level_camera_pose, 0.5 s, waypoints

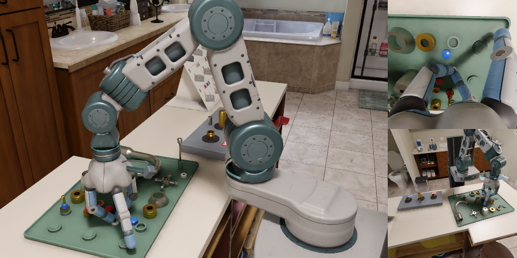R -187 562 717, 1 100 0, -88 1 -48, 0, tips 0 -8 156, 113 0 147, 0 9 155, -113 0 147. Base. Camera 589, 0 43 90, 100 1 0
R453640429501600500412501452000t500500500i500500500m500500500r500500500 B500500500

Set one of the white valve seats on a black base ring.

R461626442500600500411500454000t500506496i489500507m500490495r512500507
